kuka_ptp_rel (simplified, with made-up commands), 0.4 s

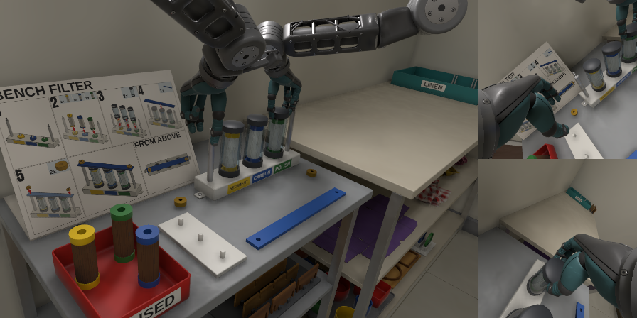R joints -18 2 -34 94 -39 -99 124, 260 -152 172, 1 0 -100, 2 -100 0, 50, tips 14 14 124, 24 78 126, 6 78 125, -10 43 56. L joints -16 60 -67 123 -38 -53 90, 175 193 217, 0 -1 -100, -98 18 0, 54, tips 15 -12 124, 24 -81 125, 6 -81 125, -10 -40 66. Torso joints 713. Base. Camera -324 630 487, 61 -66 -44, -70 -71 9

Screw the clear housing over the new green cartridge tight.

R: PTP_REL {A1 -1.20, A2 8.15, A3 -6.41, A4 4.41, A5 -0.09, A6 7.01, A7 -10.27}
R: GRIP(62.0)
R: SET_thumb({thumb_x -1.7, thumb_y -21.2, thumb_z 1.7})
R: SET_index({index_x 1.1, index_y 13.9, index_z 0.8})
R: SET_middle({middle_x 0.3, middle_y 14.2, middle_z 1.4})
R: SET_ring({ring_x 0.0, ring_y -0.5, ring_z 2.2})
L: GRIP(54.2)
